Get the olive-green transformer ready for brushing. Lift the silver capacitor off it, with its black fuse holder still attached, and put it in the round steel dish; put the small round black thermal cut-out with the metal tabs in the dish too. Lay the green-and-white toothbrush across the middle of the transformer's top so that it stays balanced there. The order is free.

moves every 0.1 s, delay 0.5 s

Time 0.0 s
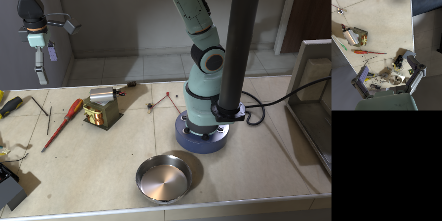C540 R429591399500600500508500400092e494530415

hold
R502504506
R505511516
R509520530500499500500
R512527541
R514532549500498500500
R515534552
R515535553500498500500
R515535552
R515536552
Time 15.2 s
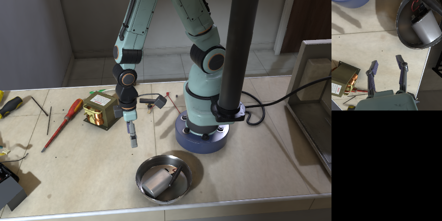C540 R472643401500600499524499403048e495530410

R518503562500524498500
R523504562500523498497
R526507562500522499500
R525511557501521500497
R520515546501521502500
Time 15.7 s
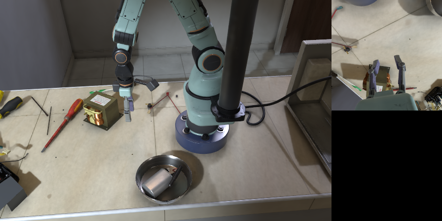C540 R470645430501600500485500401036e491531423

R514517531502518502500
R507517517501515502500
R503513507501510501500
hold
hold
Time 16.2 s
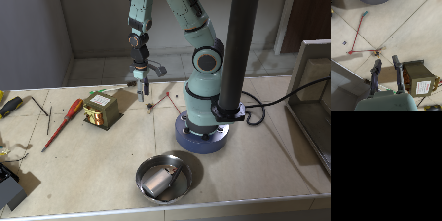C540 R480648455501600499454500411030e488534437

R500500500
hold
hold
R499507500500502500500
R499514500500504500500
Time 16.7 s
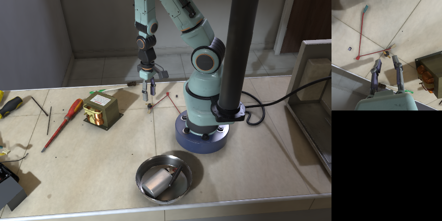C540 R482653459500600500441500419030e484538441

R499520500500504500500
R499520500500503500500e480519506
R499518500
R500515501
R500510500
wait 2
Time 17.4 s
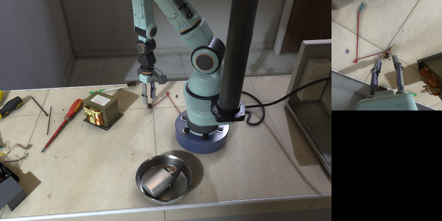C540 R481658459500600500438500421030e479542444

R500500500500500500470
hold
hold
hold
hold
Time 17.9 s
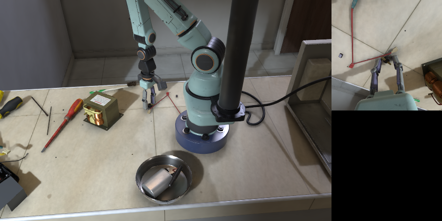C540 R481663459500600500438500422030e475547445

hold
R500498500
R500491500
R500481500
R500472500
R500468500
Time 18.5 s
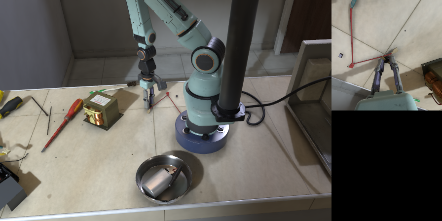C540 R481663459500600500438500422014e475547445

R500471500
R500478500
R500487500
hold
hold
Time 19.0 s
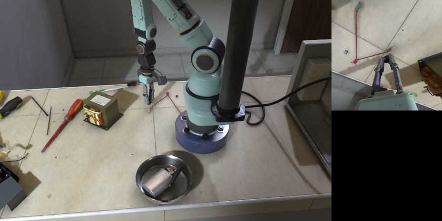C540 R481655459500600500438500422014e482539441

hold
R500494489498500496500
R499488475496500493500
R494484457496500492500
R488485444498500493500
